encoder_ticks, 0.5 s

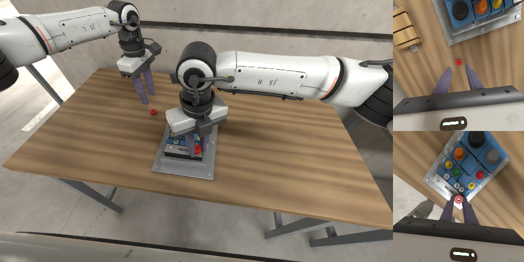R joints 88 9 -88 97 -92 92 58, 391 28 87, 0 -1 -100, 50 -87 1, 25. L joints 95 26 -101 55 -81 85 -75, 608 236 90, 0 -1 -100, -97 23 0, 43. Torso joints 373. Base. Head 5 52. Camera 145 7 485, 62 6 -78, 10 -100 0
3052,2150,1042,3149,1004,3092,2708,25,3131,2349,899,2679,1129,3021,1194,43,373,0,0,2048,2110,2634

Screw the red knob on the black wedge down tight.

3044,2140,1050,3139,997,3100,3410,19,3131,2349,899,2679,1130,3021,1194,43,373,0,0,2048,2110,2634
